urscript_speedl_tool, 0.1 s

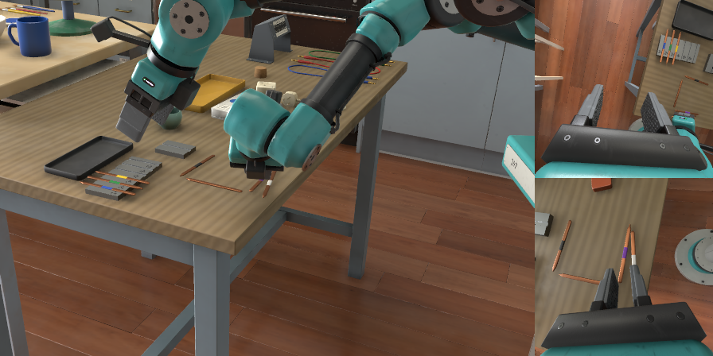R 3 519 1089, 5 75 66, 100 1 -8, 22. L -165 346 874, -43 89 17, 35 -1 94, 60. Camera 1370, 2 44 90, 100 -4 0

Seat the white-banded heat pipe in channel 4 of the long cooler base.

speedl(in_tool([-0.027, 0.044, 0.040, -0.17, -0.02, 0.18]), a=5) # right
rq_move(196) # right
speedl(in_tool([0.000, 0.000, 0.000, 0.00, 0.00, 0.00]), a=5) # left
rq_move(93) # left
